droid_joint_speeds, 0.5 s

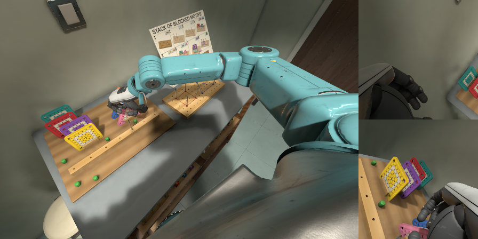R joints 85 38 -84 106 58 -51 30, 539 -58 125, 8 8 -99, 71 70 11, 10, tips 17 29 106, 18 65 108, 7 44 74. L joints 88 40 -29 98 55 -115 30, 549 301 382, 0 0 -100, -100 0 0, 23, tips 15 -28 124, 24 -65 125, 6 -65 125. Torso joints 257. Base. Head -33 52. Camera 151 -41 524, 51 -34 -79, -55 -83 0

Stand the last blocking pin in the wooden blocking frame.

[-0.03, -0.02, -0.01, -0.03, -0.04, 0.01, 0.01, 0.90, 0.000, 0.000, 0.000, 0.000, 0.000, 0.000, 0.000, 0.000, 0.000, 0.00, 0.00, 0.00, 0.00, 0.00, 0.00, 0.00, 0.76, 0.000, 0.000, 0.000, 0.000, 0.000, 0.000, 0.000, 0.000, 0.000, 0.000, 0.000, 0.000, 0.000, 0.00, 0.00]
